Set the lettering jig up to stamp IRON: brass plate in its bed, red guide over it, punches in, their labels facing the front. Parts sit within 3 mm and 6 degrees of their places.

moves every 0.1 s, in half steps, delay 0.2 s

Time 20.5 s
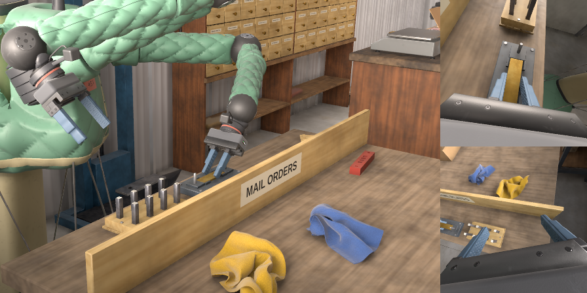C519 R438595546565574483478497402110e495525630 L495657646460572444419500558029e522594800

hold
L498496502
hold
hold
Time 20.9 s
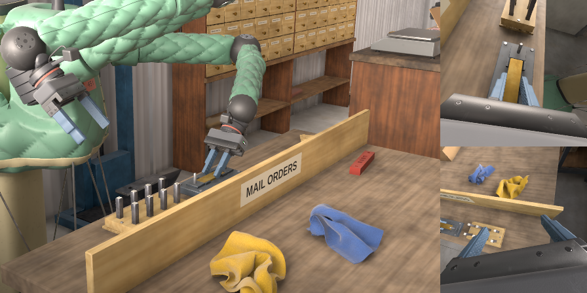C519 R438596545565574483478497402110e495525630 L495657646460572443419500558029e522595801

hold
L498498502500500500511
hold
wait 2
L498494502500500500509
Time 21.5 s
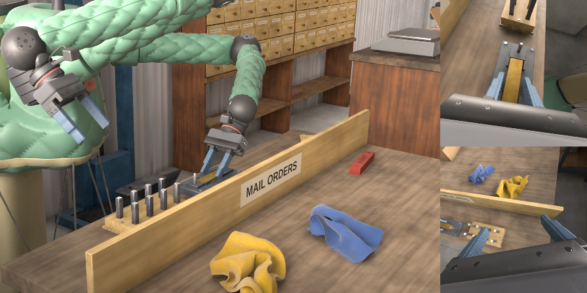C519 R438595546565574483478497402110e495525631 L495657646460572444419500558040e522595801

L500478502
L507458505500500500517
L530444516
L557442526503500497500
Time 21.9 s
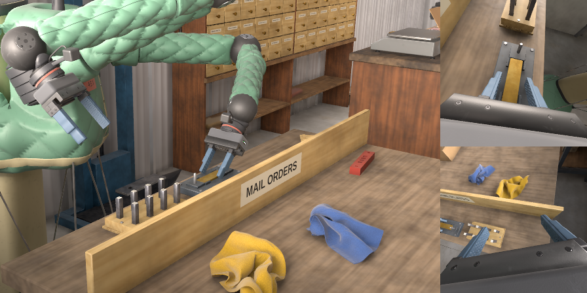C519 R438596546565574483478497402110e495525631 L495657646459572444419500558049e522594801

L577444534505500495500
L588446538505500495500e493474524
L593452541505500497500
L593452541507500496500
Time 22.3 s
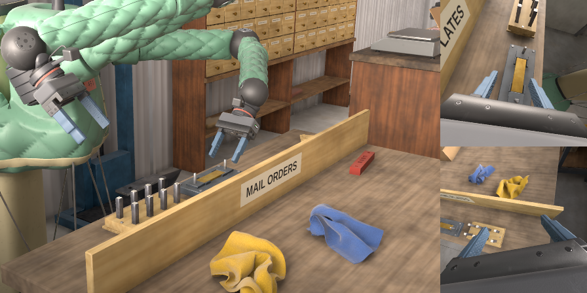C519 R438595546565574483478497402110e495525631 L505645650461574445419500559066e521589805

L593456541507500494500
L595454540507500494500
L595462540507500494500e498486502
L595466542507500494500e500486498
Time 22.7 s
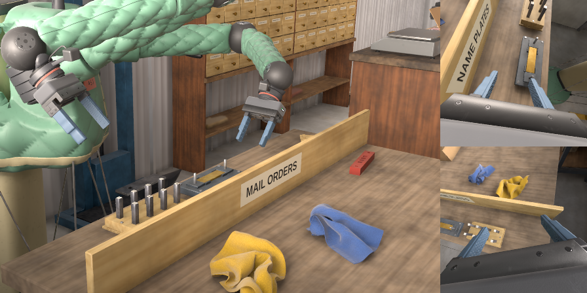C519 R438596545565574483478497402110e495524630 L525636659463577448419500558066e519584810

L600470543507498494500e501486494
L600478543507498494500e503490487
L602486543507500494500e506498480
L600490543507500494500e506502480
